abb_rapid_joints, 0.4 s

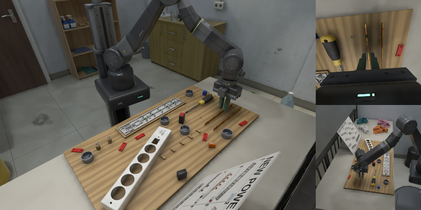R joints -36 52 70 0 58 -63, 573 293 49, 0 0 -100, 99 17 0, 13. Torso joints 424. Base. Camera 1012 -306 556, -71 41 -58, 52 86 -3
MoveAbsJ [-36.1,52.0,70.4,-0.2,57.6,-63.4], vmax, fine, tool0;
g_MoveTo 13.5;
Set_torso [424.1];
Set_base [0.0,0.0,0.0];

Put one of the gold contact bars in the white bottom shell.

MoveAbsJ [-36.1,52.7,70.6,-0.2,56.7,-63.4], vmax, fine, tool0;
Set_base [0.0,0.1,0.0];
